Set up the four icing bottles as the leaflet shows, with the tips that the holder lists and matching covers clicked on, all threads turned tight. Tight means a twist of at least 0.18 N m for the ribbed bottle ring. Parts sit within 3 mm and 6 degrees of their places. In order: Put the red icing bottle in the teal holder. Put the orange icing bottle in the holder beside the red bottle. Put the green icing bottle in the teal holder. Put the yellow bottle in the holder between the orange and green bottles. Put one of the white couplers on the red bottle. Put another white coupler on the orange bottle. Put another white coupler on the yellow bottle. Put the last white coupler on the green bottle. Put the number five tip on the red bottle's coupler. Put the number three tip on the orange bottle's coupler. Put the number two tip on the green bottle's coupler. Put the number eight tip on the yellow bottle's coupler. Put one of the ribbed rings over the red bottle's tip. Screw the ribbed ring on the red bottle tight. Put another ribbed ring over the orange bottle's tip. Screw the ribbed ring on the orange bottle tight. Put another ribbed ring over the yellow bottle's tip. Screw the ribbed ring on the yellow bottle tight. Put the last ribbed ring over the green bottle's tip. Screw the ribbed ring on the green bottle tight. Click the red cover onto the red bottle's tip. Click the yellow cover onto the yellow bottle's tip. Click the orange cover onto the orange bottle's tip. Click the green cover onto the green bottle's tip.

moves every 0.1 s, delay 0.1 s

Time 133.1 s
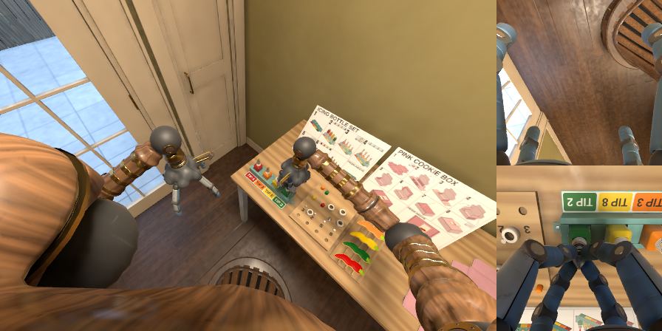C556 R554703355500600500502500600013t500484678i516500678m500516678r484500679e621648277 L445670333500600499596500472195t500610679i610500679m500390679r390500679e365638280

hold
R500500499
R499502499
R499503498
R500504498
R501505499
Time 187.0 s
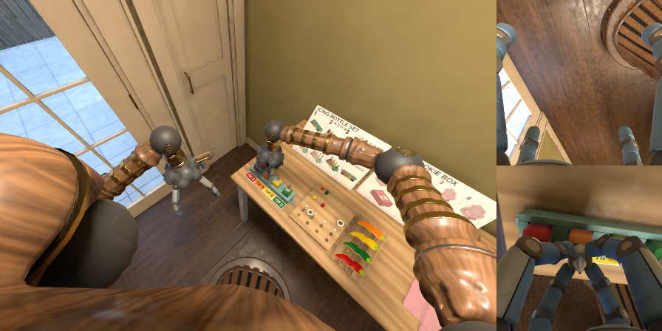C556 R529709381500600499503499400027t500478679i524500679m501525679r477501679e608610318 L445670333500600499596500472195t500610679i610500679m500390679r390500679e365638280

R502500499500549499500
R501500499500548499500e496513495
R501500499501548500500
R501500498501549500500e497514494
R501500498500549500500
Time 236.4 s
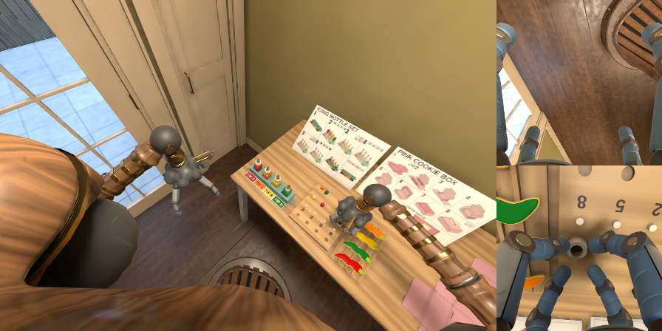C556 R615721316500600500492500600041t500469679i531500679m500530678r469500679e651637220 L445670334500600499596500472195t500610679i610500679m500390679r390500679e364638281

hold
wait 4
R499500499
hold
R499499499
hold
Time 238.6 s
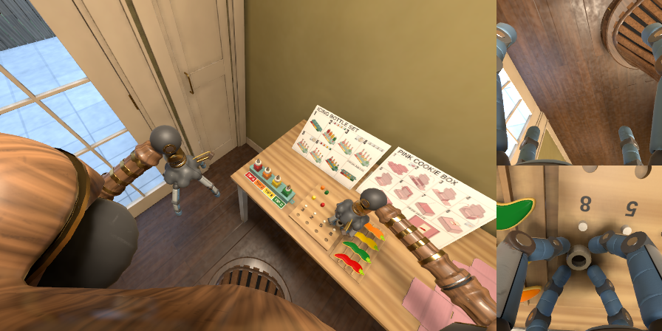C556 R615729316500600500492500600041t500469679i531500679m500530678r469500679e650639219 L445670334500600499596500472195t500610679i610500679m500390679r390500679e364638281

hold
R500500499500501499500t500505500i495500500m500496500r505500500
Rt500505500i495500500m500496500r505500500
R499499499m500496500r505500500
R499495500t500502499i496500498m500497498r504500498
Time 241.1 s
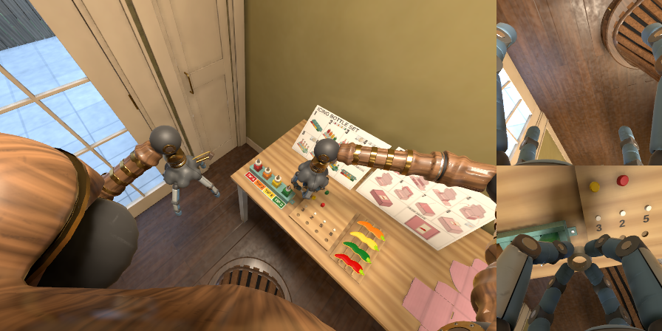C556 R567695346500600499488499401028t500477678i524500678m500524678r476500678e649589293 L445670333500600499596500472195t500610679i610500679m500390679r390500679e364638280

R473503516500463501500e474495528
R479511513500477501500
R487519507501490500500
R494518502
R499512500501500501500
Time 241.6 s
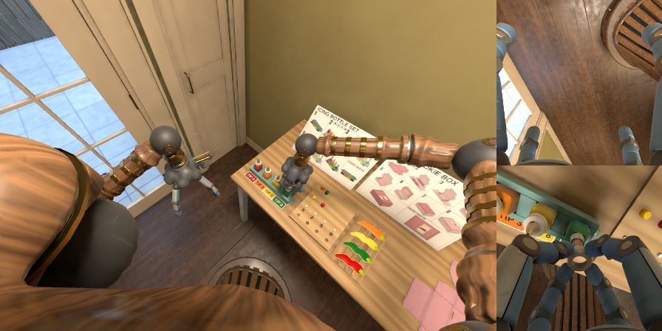C556 R554700354500600499544499410028t500477678i524500678m500524678r476500678e637588307 L445670333500600499596500472195t500610679i610500679m500390679r390500679e365638279

R500506499
hold
hold
hold
hold
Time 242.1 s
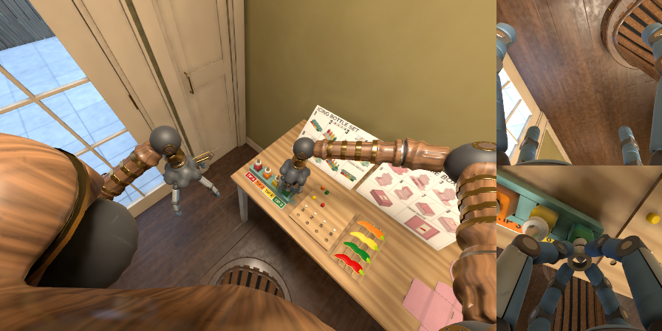C556 R553704355500600499544500410028t500477678i524500678m500524678r476500678e636591307 L445670333500600499596500472195t500610679i610500679m500390679r390500679e364638280

hold
R502499498
Rt500506497i490499495
hold
hold
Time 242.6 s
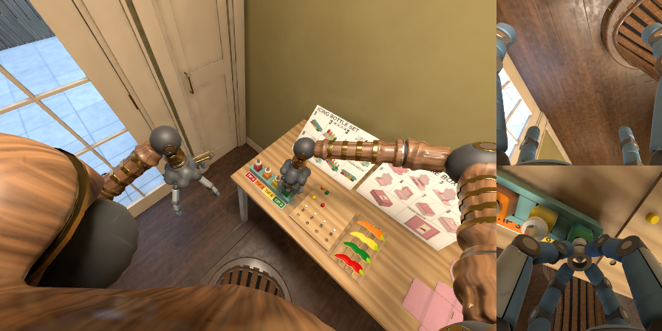C556 R553704354500600500544500410028t500476678i524499678m500524678r476500678e636591307 L445670333500600499596500472195t500610679i610500679m500390679r390500679e364638280

R500501499
R500503499
R501504499
R501505499
R501505499
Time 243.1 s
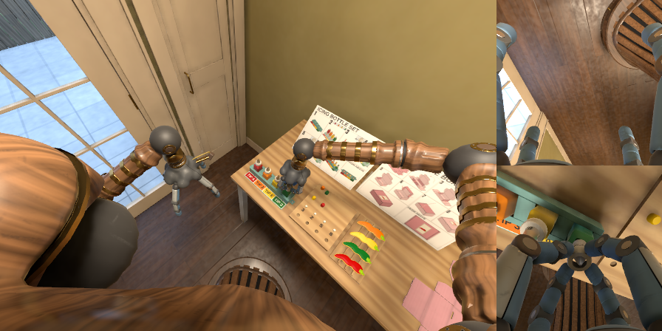C556 R553705355500600499544500410028t500476678i524499678m500524678r476500678e636592307 L445670333500600499596500472195t500610679i610500679m500390679r390500679e365638280

R501505499
R500505498
R500505498
R500505499
R501504499
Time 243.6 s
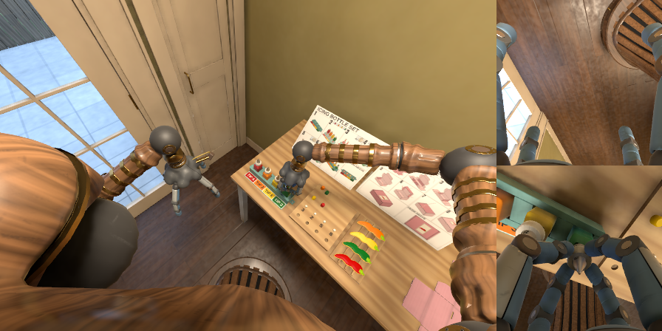C556 R553709354500600499544500410028t500476678i524499678m500524678r476500678e635594307 L445670333500600499596500472195t500610679i610500679m500390679r390500679e365638280

hold
hold
R501502499500521500500e500507498
R501502499500541500500t500507497i488500495m501489495r513501494
R501502499500548500500r513500494
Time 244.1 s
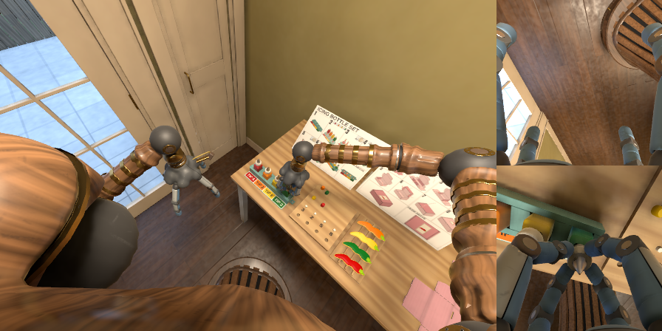C556 R553709355499600500523500403028t500476678i524499678m501524678r476500678e635595306 L445670333500600499596500472195t500610679i610500679m500390679r390500679e365638280

R501502498500550500500i488500494m500489495
R501502498500550500500r512499494e501522489
R501502498500550500500
R501502498500551500500
R501502498500551500500
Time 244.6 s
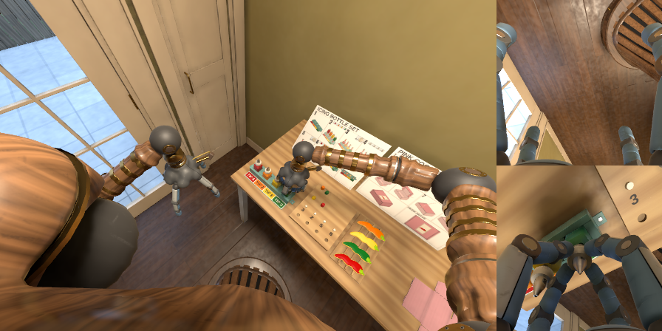C556 R553709355499600500434500425028t500476678i524499678m501524678r477500678e637607300 L445670333500600499596500472195t500610679i610500679m500390679r390500679e365638280

R501502498500550500500e497524488
R501502498500550500500
R501502498500550500500
R501502498500550500500
R501502498500551500500e490527487
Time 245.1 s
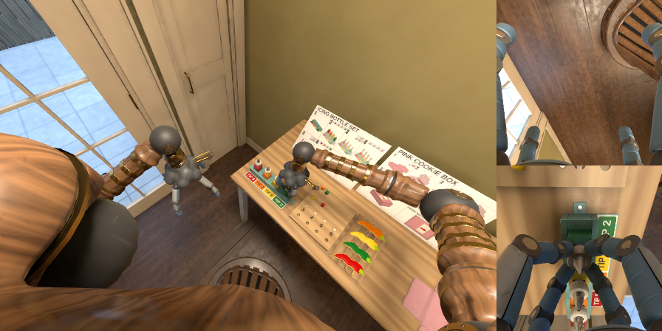C556 R553709355499600501401499511028t500476678i524499678m501524678r477500678e636621292 L445670333500600499596500472195t500610679i610500679m500390679r390500679e365638280

R501502498500552500500
R501502498500553500500
R501502498500553500500e485529485
R501502498500553500500i488501495m499489495r512498494
R501502499500553500500
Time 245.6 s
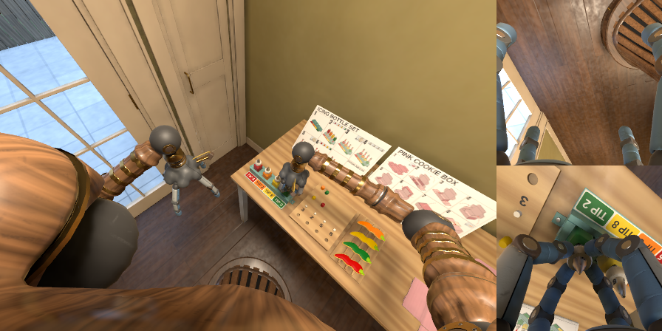C556 R553709355500600501455499590028t500476678i524499678m501524678r477500678e630636283 L445670333500600499596500472195t500610679i610500679m500390679r390500679e365638280

R501502499500553499500e478528485
R501502498500553499500
R501502498500553500500e475527485
R501502498500553500500
R501502498500553499500e472524486
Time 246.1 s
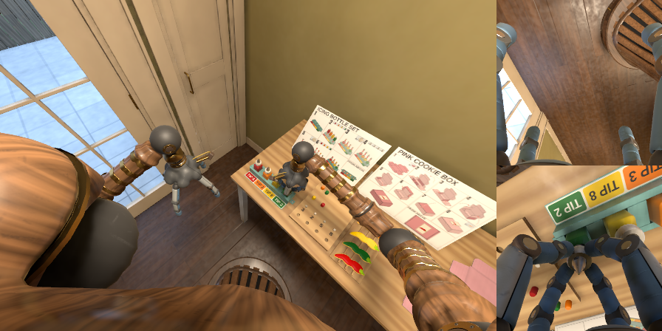C556 R553709355500600500553500585028t500476678i524499678m500524678r477500678e618652274 L445670333500600499596500472195t500610679i610500679m500390679r390500679e365638280

R501502499500553499500
R501502499500553499500e471519487
R501502498501553499500
R501502498501544499500e476514491
R501502498500523500500
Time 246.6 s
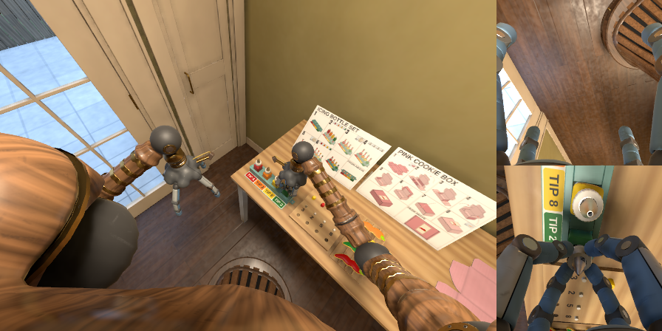C556 R553710355500600500600500502028t500476678i524499678m500524678r477499678e602664266 L445670334500600499596500472195t500610679i610500679m500390679r390500679e365638280

R501502499500507500500
hold
R501502498
R501499499
hold
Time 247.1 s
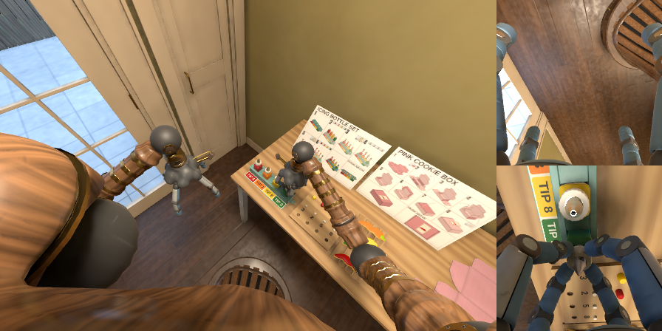C556 R554709355500600500599500490028t500476678i524499678m500524678r476499678e599666265 L445670334500600499596500472195t500610679i610500679m500390679r390500679e365638280

hold
hold
R501501498t500506498i491500496m500493497r509500496
R501502498t500502499i497500499m500498499r503500499
Rt500499500i501500500m500501500r499500500
R501502499500501500500t500498500i501500500m500501500r499500500
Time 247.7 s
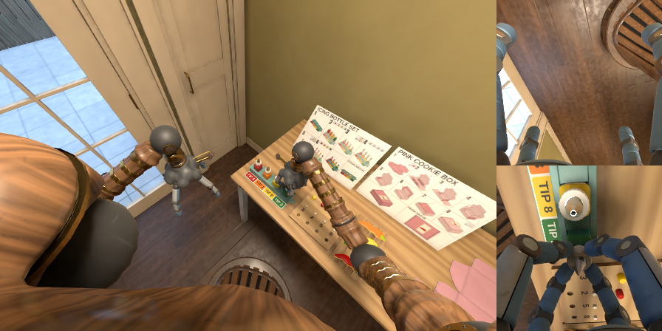C556 R554709355500600500599500490028t500476679i524499679m500524678r476499678e599666265 L445670333500600499596500472195t500610679i610500679m500390679r390500679e365638280

Rt500498500i502500500m500502500r498500500
R501502498500497500500t500498500i503500500m500503500r498500500
R500500498500477500500t500498500r498500500
R500499499500455500500m500501500e525485512
R501499499500447500500r498500500
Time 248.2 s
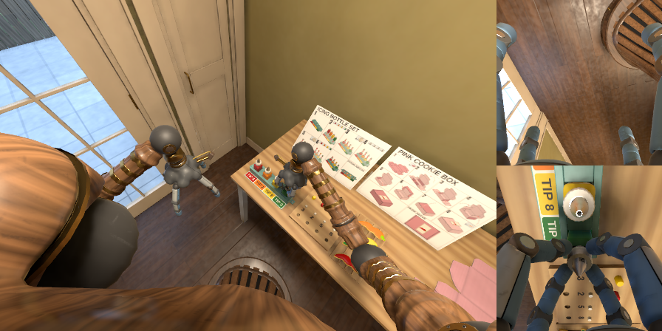C556 R553710355500600499600500505035t500473679i527499679m500527678r473499679e601665265 L445670333500600499596500472195t500610679i610500679m500390679r390500679e365638280

R502499499500447500500m500501500e531478516
R502499499500447500500t500499500i501501500
R501498499499446501500m500501501r499501500e529474517
R500498499499446501500m500501501
R501499499500447501500e525471518
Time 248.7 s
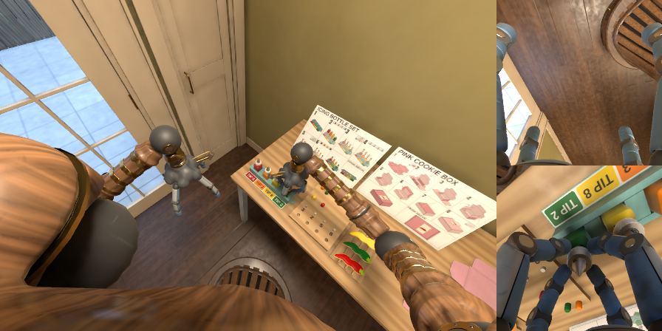C556 R553710355501600500546499589037t500471679i529500679m500528678r471499679e617653274 L445670333500600499596500472195t500610679i610500679m500390679r390500679e365638280

R501499499500447501500
R502498499500447500500
R501499498500447500500e518470519
R501499499499447501500
R501498499499448501500
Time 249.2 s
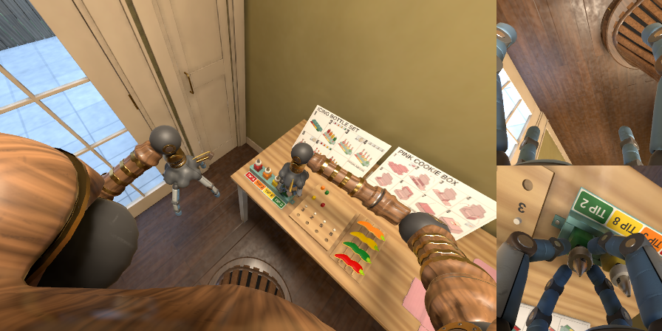C556 R553710354501600501447500585038t500471679i529500679m500529679r471500679e630637283 L445670333500600499596500472195t500610679i610500679m500390679r390500679e365638280

R500499499500449501500e510471517
R500499498500449500500
R501499499500449500500
R501499499500450501500
R501498499500450500500e504473516
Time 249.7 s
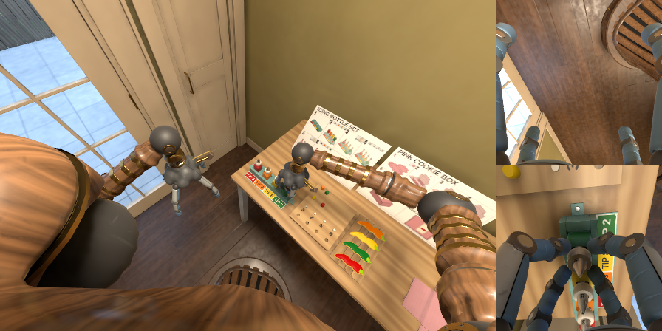C556 R553710354500600501400500501038t500471679i529500679m500529679r471500679e635621292 L445670333500600499596500472195t500610679i610500679m500390679r390500679e365638280

R501498499500450500500
R500499499499451500500
R501499499500463500500
R501499499500483501500
hold
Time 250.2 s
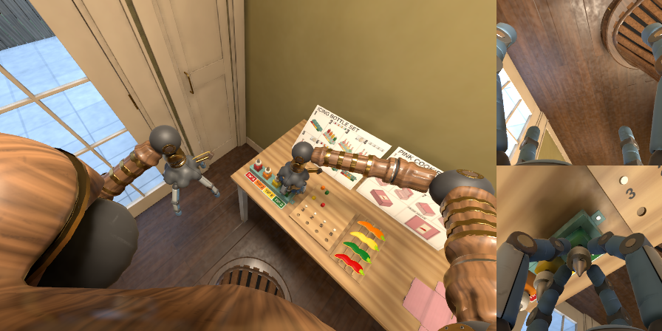C556 R554710355500600500437500423038t500471679i529500679m500529679r471500679e637608299 L445670333500600499596500472195t500610679i610500679m500390679r390500679e365638280

R501499498500500500500
hold
Rt500505500i495500500m500495500r504500500
R500500499
Rt500505500i495500500m500494500r505500500
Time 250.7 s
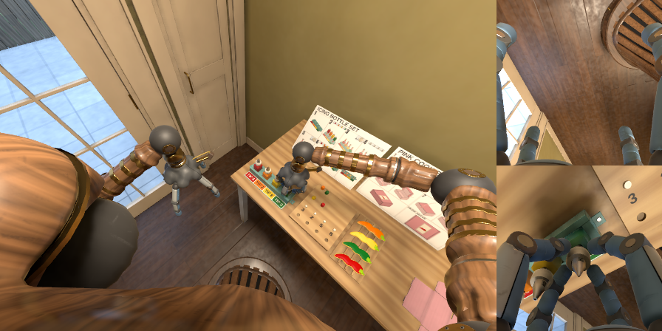C556 R554709354500600500439500420037t500472679i528500679m500529679r471500679e637607299 L445670333500600499596500472195t500610679i610500679m500390679r390500679e364638280

Rt500500499i495500500m500494500r505500500
R501499499500501500500t500499500i495500500m500499500r499500500
Rt500504498i495500497m500495497r505500497
R501500499500512500500t500508497i491500495m500490494r510500495e499505498
R500501499501533500500i491500494m500489494
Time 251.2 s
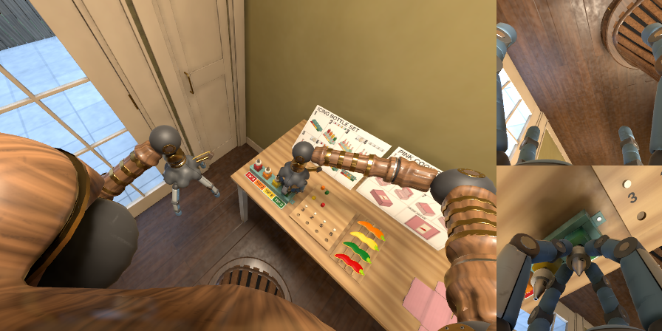C556 R553709354500600500439499421031t500474679i523500680m500525680r474500679e637608299 L445670333500600499596500472195t500610679i610500679m500390679r390500679e365638280

R500501498501546500500t500507497i490500495r510499495e498521489
R501500498500549500500t500508497i489501494m499488494r511499495
R501500499500549500500t500509496i487501494m499486493r513499494
R500500499500550500500
R500500499500551500500m500486493e493526486
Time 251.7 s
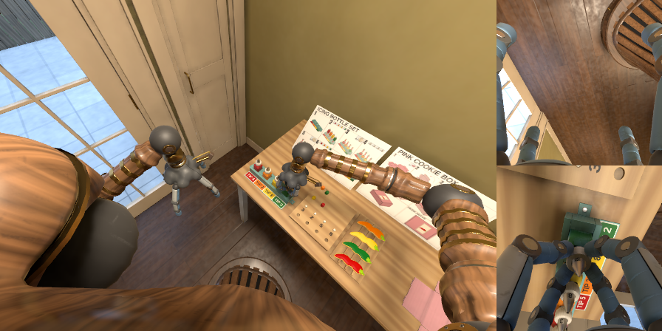C556 R553710354500600500401500490028t500476679i523500678m500524679r475500678e636619293 L445670333500600499596500472195t500610679i610500679m500390679r390500679e365638280

R500500499501551500500
R500500499501551500500r513500494
R501500499500552500500e487528486
R501500499500553500500
R501500500500554500500
